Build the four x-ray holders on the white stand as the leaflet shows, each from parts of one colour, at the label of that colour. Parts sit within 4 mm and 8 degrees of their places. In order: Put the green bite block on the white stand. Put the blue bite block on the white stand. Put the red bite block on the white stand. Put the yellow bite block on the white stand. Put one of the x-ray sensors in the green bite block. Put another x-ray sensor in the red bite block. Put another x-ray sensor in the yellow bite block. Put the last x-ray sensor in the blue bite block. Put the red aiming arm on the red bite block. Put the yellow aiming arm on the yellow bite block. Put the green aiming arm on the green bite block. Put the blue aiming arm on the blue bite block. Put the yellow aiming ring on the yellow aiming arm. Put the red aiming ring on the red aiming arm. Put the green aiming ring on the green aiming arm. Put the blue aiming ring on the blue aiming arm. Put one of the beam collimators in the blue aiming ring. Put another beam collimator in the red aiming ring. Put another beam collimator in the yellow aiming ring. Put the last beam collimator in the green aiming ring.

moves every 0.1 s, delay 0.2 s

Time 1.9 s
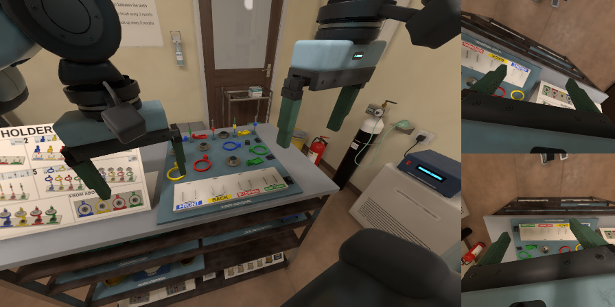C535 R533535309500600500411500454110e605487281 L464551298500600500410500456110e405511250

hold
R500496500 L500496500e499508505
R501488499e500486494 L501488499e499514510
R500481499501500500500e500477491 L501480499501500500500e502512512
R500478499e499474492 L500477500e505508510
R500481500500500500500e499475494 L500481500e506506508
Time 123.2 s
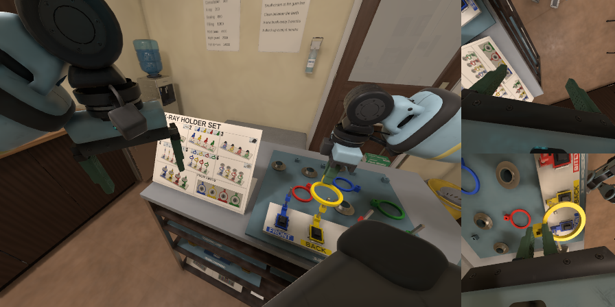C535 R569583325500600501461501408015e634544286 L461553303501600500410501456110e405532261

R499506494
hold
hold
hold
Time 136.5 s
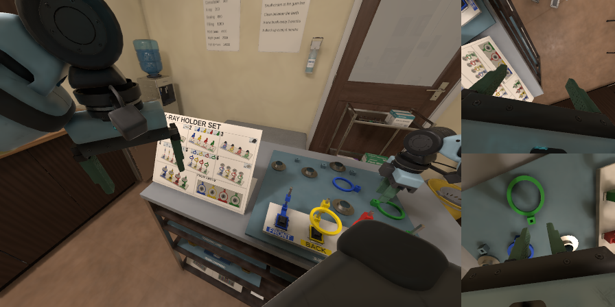C535 R630611336500600499452499412032e642537263 L461553303500600500410500456110e405532261

R501501500500500500500
hold
R500500500
R499502500
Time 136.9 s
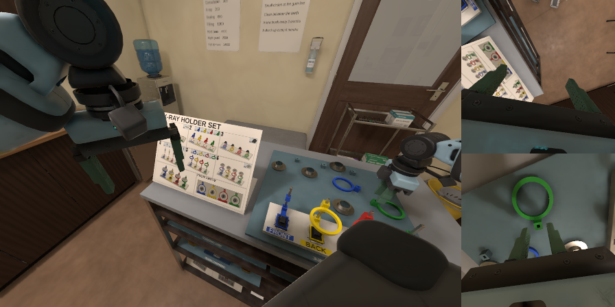C535 R631614337500600499452499412032e641537264 L461553303500600500410500456110e405532261

R500506500
R500510500
R500512500
R500511500
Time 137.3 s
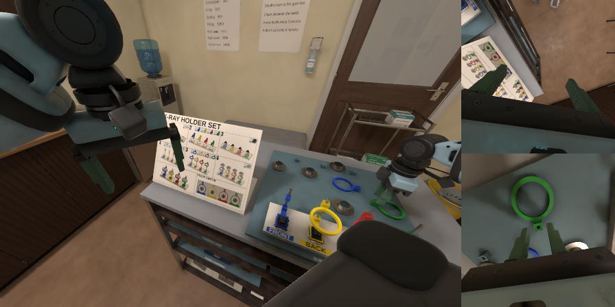C535 R631616336500600499452499412032e641538264 L461553303500600500410500456110e405532261

R500508500
R499505500
R500503500
hold
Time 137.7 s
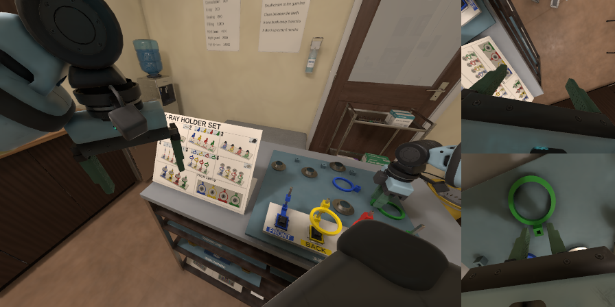C535 R631620336500600499452499412032e641538265 L461553303500600500410500456110e405532261

hold
R500500500500500500477
hold
hold
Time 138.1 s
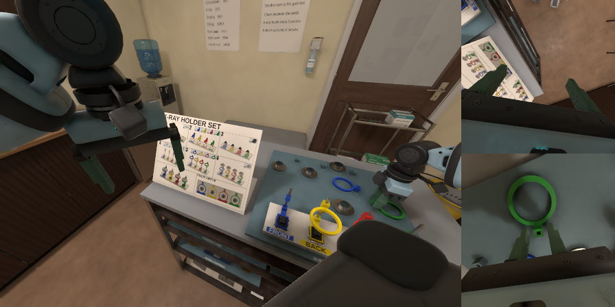C535 R631620336500600499452499412030e641538265 L461553303500600500410500456110e405532261

hold
hold
hold
R499487499500503500500
R499472498500507500500
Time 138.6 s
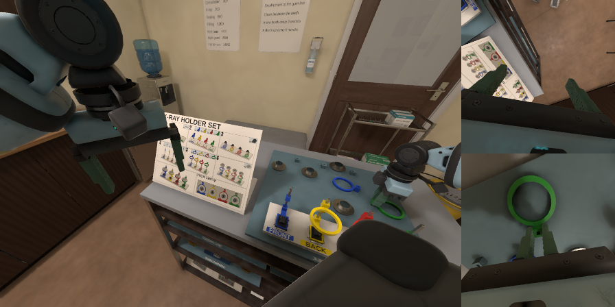C535 R631620336500600499452499412015e641538265 L461553303500600500410500456110e405532261

R497460494500515500500e502494485
R495453488500523500500e502492480
R491452480500531500500e501488476
R488455473499536501500e500486472
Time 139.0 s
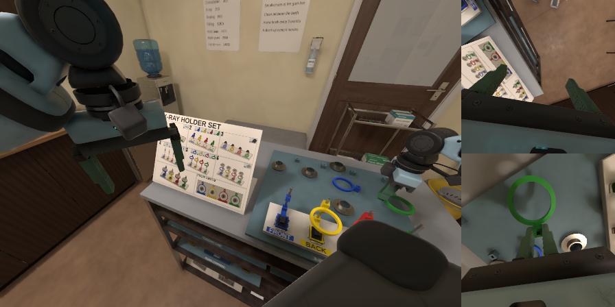C535 R630604334500600500434500425015e642535259 L461553303500600500410500456110e405532261

R486461467499540501500e499485468
R484467463500542500500e497484465
R482474459500543500500e494483461
R481481456499542501500e492485459
